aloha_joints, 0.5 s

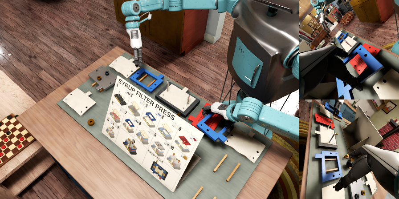R joints 91 40 -60 69 100 -82 -46, 618 -229 166, 0 0 -100, 30 95 0, 96, tips 15 -12 123, 21 106 124, 4 106 125. L joints 91 72 -77 122 102 -60 -24, 443 226 124, 0 1 -100, -35 94 1, 94, tips 14 10 124, 21 -98 125, 4 -99 125. Torso joints 204. Base. Camera 885 659 1012, -20 -58 -79, -93 37 -3
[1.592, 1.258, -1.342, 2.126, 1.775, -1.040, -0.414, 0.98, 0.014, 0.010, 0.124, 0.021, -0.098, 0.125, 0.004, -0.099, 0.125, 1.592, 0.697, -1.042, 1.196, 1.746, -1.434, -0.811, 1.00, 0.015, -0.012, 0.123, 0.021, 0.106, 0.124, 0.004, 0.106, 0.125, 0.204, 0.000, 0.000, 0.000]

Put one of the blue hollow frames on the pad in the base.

[1.739, 0.961, -1.389, 2.315, 1.163, -1.257, 0.859, 0.83, 0.014, -0.024, 0.128, 0.020, -0.078, 0.126, 0.004, -0.086, 0.125, 1.593, 0.699, -1.041, 1.198, 1.746, -1.434, -0.810, 1.00, 0.015, -0.012, 0.123, 0.021, 0.106, 0.124, 0.004, 0.106, 0.125, 0.204, 0.000, 0.000, 0.000]
